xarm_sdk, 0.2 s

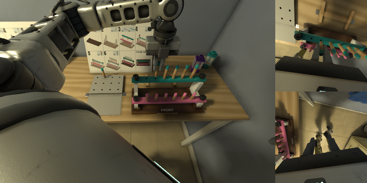R 326 -202 232, 0 0 -100, -47 -88 0, 42. L 427 186 205, 0 0 -100, 62 -78 0, 12. Base. Head 37 53. Camera 100 45 492, 49 36 -79, 60 -80 0
right.set_servo_cartesian([326.0, -202.4, 231.7, 179.9, -0.1, -28.1])
right.set_gripper_position(324)
left.set_servo_cartesian([427.1, 185.9, 204.8, -179.8, 0.0, 38.3])
left.set_gripper_position(91)
base.move(0.0, 0.0, 0.0)
head.move(37.0, 52.6)

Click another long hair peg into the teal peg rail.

right.set_servo_cartesian([325.9, -202.6, 231.6, 179.9, -0.1, -28.1])
left.set_servo_cartesian([427.1, 186.0, 201.8, -180.0, -0.1, 38.2])
left.set_gripper_position(0)
base.move(0.0, 0.1, 0.0)
